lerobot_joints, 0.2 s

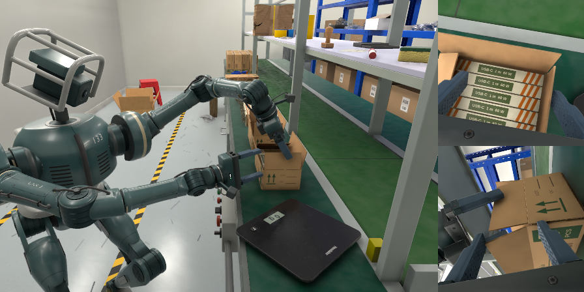R joints 82 -23 -88 50 -63 -8 51, 501 387 847, 36 93 10, 8 8 -99, 69. L joints -36 128 43 80 -91 87 58, 527 491 885, 27 45 -85, 70 -70 -16, 110. Torso joints 94. Camera 1005 -286 1241, -66 66 -37, 71 71 0
{"right_j1.pos": 82.0, "right_j2.pos": -23.3, "right_j3.pos": -87.7, "right_j4.pos": 50.5, "right_j5.pos": -63.2, "right_j6.pos": -7.8, "right_j7.pos": 51.4, "right_grip.pos": 63, "left_j1.pos": -36.1, "left_j2.pos": 128.5, "left_j3.pos": 42.9, "left_j4.pos": 79.7, "left_j5.pos": -90.7, "left_j6.pos": 87.0, "left_j7.pos": 57.8, "left_grip.pos": 100, "t1.pos": 93.7}

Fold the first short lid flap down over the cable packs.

{"right_j1.pos": 81.5, "right_j2.pos": -23.8, "right_j3.pos": -87.2, "right_j4.pos": 49.2, "right_j5.pos": -64.2, "right_j6.pos": -6.6, "right_j7.pos": 51.6, "right_grip.pos": 62, "left_j1.pos": -33.9, "left_j2.pos": 125.2, "left_j3.pos": 41.1, "left_j4.pos": 82.2, "left_j5.pos": -92.3, "left_j6.pos": 87.4, "left_j7.pos": 56.8, "left_grip.pos": 100, "t1.pos": 93.3}
